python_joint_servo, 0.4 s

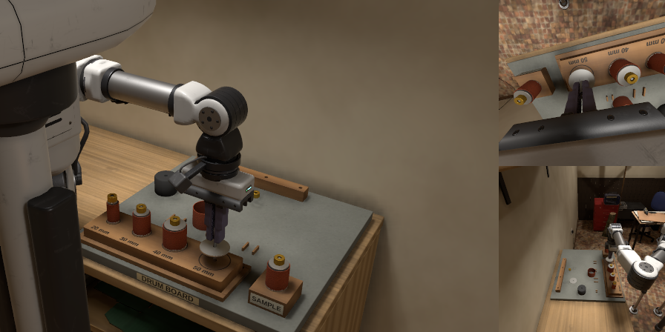R joints -51 93 86 141 85 90 91, 531 -101 911, 0 0 -100, 1 100 0, 5. Torso joints 629. Base. Camera -163 -486 1455, 80 38 -46, 46 -89 7
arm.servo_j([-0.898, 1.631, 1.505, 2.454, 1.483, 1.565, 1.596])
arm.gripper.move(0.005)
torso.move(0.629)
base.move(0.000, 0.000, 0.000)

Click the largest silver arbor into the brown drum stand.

arm.servo_j([-0.896, 1.621, 1.532, 2.452, 1.510, 1.555, 1.598])
arm.gripper.move(0.000)
